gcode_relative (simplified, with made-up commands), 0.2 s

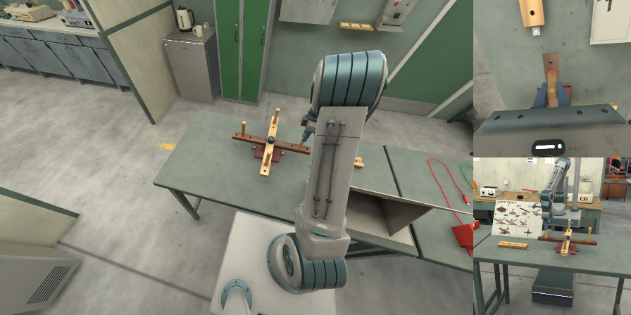R 581 -11 159, -1 0 -100, -100 1 1, 18. Base. Camera -7 169 727, 55 15 -82, 27 -96 0

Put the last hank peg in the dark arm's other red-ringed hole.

G91 G1 X0.0 Y0.0 Z0.0 A0.0 B0.0 C0.0 S39.6
